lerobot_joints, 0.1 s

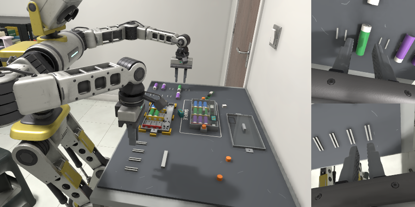R joints 123 73 -119 121 -80 87 -125, 360 -309 120, 0 1 -100, -17 -98 -1, 15. L joints 96 40 -103 66 -82 84 -75, 557 300 71, 0 0 -100, -99 17 1, 32. Torso joints 383. Base. Camera 421 -858 516, 0 89 -45, 100 0 1
{"right_j1.pos": 123.4, "right_j2.pos": 72.7, "right_j3.pos": -119.2, "right_j4.pos": 120.7, "right_j5.pos": -80.2, "right_j6.pos": 87.5, "right_j7.pos": -124.7, "right_grip.pos": 13, "left_j1.pos": 96.2, "left_j2.pos": 40.2, "left_j3.pos": -103.2, "left_j4.pos": 65.6, "left_j5.pos": -82.0, "left_j6.pos": 84.0, "left_j7.pos": -75.3, "left_grip.pos": 29, "t1.pos": 383.3, "forward.pos": 0.0, "left.pos": 0.0, "turn_left.pos": 0.0}

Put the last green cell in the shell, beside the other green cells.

{"right_j1.pos": 123.4, "right_j2.pos": 72.7, "right_j3.pos": -119.2, "right_j4.pos": 120.7, "right_j5.pos": -80.2, "right_j6.pos": 87.5, "right_j7.pos": -124.7, "right_grip.pos": 13, "left_j1.pos": 95.0, "left_j2.pos": 40.5, "left_j3.pos": -103.3, "left_j4.pos": 65.2, "left_j5.pos": -82.4, "left_j6.pos": 82.9, "left_j7.pos": -76.0, "left_grip.pos": 29, "t1.pos": 383.3, "forward.pos": -0.2, "left.pos": 0.0, "turn_left.pos": 0.0}
